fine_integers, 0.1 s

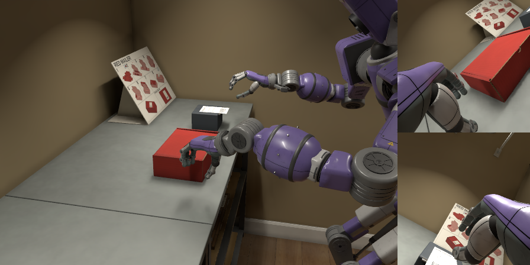R 520 -359 961, 76 4 -64, 64 -9 76, 30, tips 15 24 124, 21 69 126, 4 70 125, -12 70 122. L 622 188 891, 27 -20 -94, -75 57 -33, 51, tips 15 -14 125, 21 -79 126, 4 -80 126, -12 -80 122. Base. Camera 543 1144 1385, 8 -92 -37, -100 -8 0
52032,-35864,96109,17885,16603,8669,3002,1532,2430,12427,2101,6908,12563,425,6956,12544,-1223,7021,12189,62193,18848,89135,-13218,26455,-4576,5053,1532,-1396,12469,2101,-7926,12561,407,-7972,12550,-1228,-8007,12184,0,0,0

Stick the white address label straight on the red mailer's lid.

52033,-35865,94110,17890,16587,8672,2984,1547,2417,12427,2100,6961,12588,450,6948,12581,-1226,7035,12193,62191,18848,87234,-13213,26463,-4572,5037,1532,-1370,12467,2171,-7952,12560,409,-7983,12550,-1232,-8029,12183,24,-10,0
